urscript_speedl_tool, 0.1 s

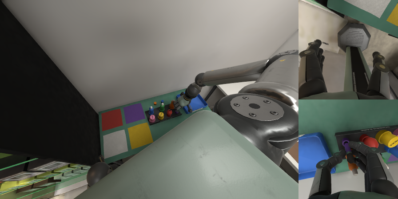R 226 719 428, -16 99 5, -94 -14 -32, 12, tips 0 -14 144, 23 10 145, 0 16 147, -23 10 145. L -184 704 2, 0 100 0, 83 0 55, 126, tips 0 76 145, 23 -74 147, 0 -74 147, -23 -74 147. Base. Camera 806, 0 82 58, 100 0 0

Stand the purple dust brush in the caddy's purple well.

speedl(in_tool([0.000, 0.000, 0.000, 0.00, 0.00, 0.00]), a=5) # right
rq_move(255) # right
set_thumb([0.000, 0.000, 0.000]) # right
set_index([0.000, 0.000, 0.000]) # right
set_middle([0.000, 0.000, 0.000]) # right
set_ring([0.000, 0.000, 0.000]) # right
speedl(in_tool([0.000, 0.000, 0.000, 0.00, 0.00, 0.00]), a=5) # left
rq_move(0) # left
set_thumb([0.000, 0.000, 0.000]) # left
set_index([0.000, 0.000, 0.000]) # left
set_middle([0.000, 0.000, 0.000]) # left
set_ring([0.000, 0.000, 0.000]) # left
set_base([0.000, 0.000, 0.00])
